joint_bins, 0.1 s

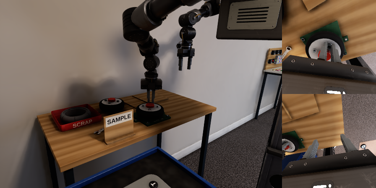R joints 95 44 -116 118 -68 -7 -3, 440 -300 1067, 0 0 -100, -26 -96 0, 70. L joints 70 -3 -107 67 -68 -13 110, 485 3 918, 0 -1 -100, -78 -63 0, 12. Torso joints 947. Base. Camera -46 770 1255, 59 -75 -30, -79 -62 1

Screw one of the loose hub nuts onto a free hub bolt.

128 128 128 128 128 128 128 163 134 126 115 132 136 135 99 22 128 128 128 128
